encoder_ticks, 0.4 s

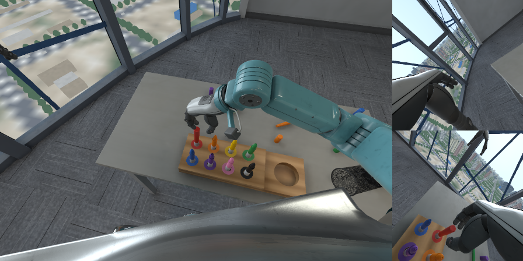R joints 44 36 -53 127 46 -80 17, 390 -76 175, -4 -4 -100, 62 78 -6, 32, tips 15 23 124, 22 70 125, 4 70 125. L joints 44 56 -12 97 60 -76 4, 560 410 308, 14 -3 -99, -98 17 -14, 96, tips 15 12 123, 21 -106 124, 4 -106 125. Torso joints 327. Base. Head -10 60. Camera 127 -12 616, 50 -9 -86, -18 -98 0
2554,2456,1445,3489,2575,1134,2247,32,15,23,124,22,70,125,4,70,125,2551,2681,1909,3152,2729,1184,2098,96,15,12,123,21,-106,124,4,-106,125,327,0,0,2048,1930,2726

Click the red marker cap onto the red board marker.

2539,2462,1432,3477,2563,1144,2238,32,15,24,124,21,70,125,4,69,125,2552,2680,1909,3151,2729,1184,2097,96,15,12,123,21,-106,124,4,-106,125,327,0,0,2048,1931,2726
